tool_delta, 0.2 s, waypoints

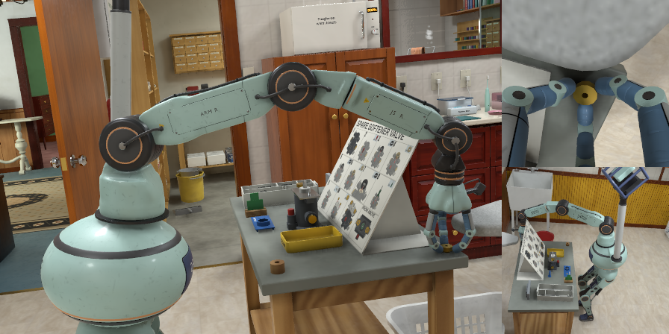R 401 431 1098, -2 100 9, -13 9 -99, 24, tips 0 -20 146, 18 10 147, -17 10 146. Base. Camera 449, -2 19 98, 100 9 0

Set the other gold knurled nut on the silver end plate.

R500500500500500500483t500503500i496498500m504498500 B500500500
